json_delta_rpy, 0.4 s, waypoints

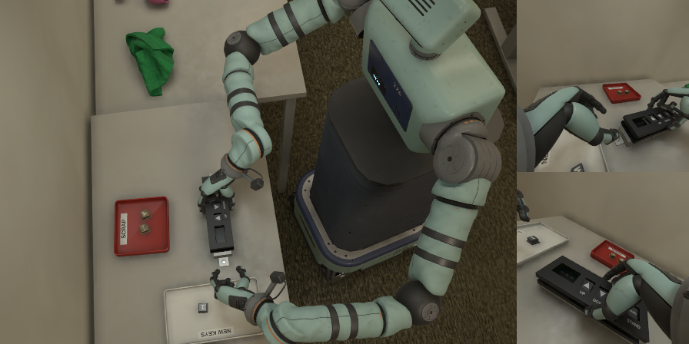R 554 54 51, 9 38 -92, 97 -25 0, 33, tips 12 9 104, 13 71 105, 5 38 53. L 587 219 104, -19 -75 -64, -97 25 0, 21, tips 13 -16 104, 13 -63 105, 5 -37 63. Camera 627 492 1239, -15 -38 -91, -92 39 0

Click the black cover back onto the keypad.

{"right": {"position": {"x": 0.2, "y": -0.2, "z": -4.1}, "rotation": {"roll": -0.7, "pitch": 0.0, "yaw": -0.5}, "grip": 0.21, "thumb": {"thumb_x": 2.1, "thumb_y": 26.8, "thumb_z": -4.9}, "index": {"index_x": 2.3, "index_y": -26.6, "index_z": -4.3}, "middle": {"middle_x": 0.0, "middle_y": -0.5, "middle_z": 0.7}}, "left": {"position": {"x": -13.2, "y": -74.4, "z": -9.4}, "rotation": {"roll": 0.6, "pitch": -0.2, "yaw": 0.0}, "thumb": {"thumb_x": 0.1, "thumb_y": 0.4, "thumb_z": 0.0}, "index": {"index_x": 0.0, "index_y": -0.2, "index_z": -0.7}, "middle": {"middle_x": -0.1, "middle_y": 0.0, "middle_z": 0.1}}}
